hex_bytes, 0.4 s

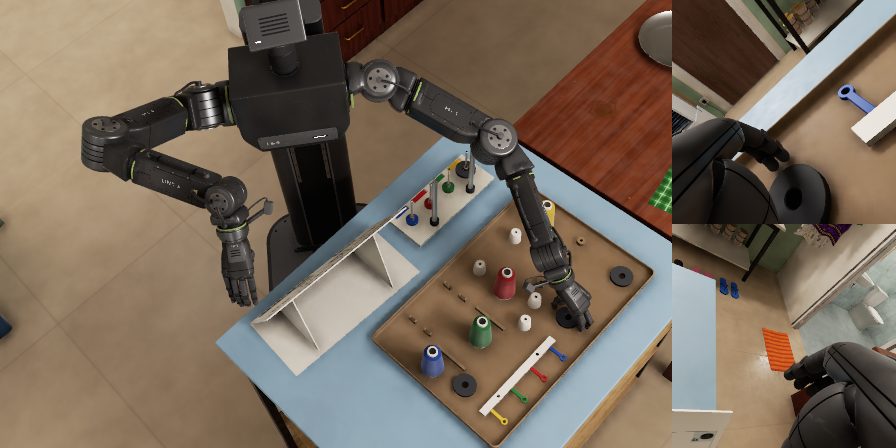R -326 1385 743, 0 100 0, 10 0 -100, 81, tips 13 -10 103, 18 89 104, 3 90 105, -11 90 102, -24 88 86. L 387 1745 793, 0 100 0, -71 0 71, 69, tips 13 1 104, 20 -80 106, 6 -80 106, -8 -34 55, -18 -33 50. Base. Camera 1763, -9 84 53, 99 11 0

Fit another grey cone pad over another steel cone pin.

8008008008008008000008008008008008008008008008008008008008008008008008008008008008003B88067BF8008018288008018437FE800800800800800800800800800
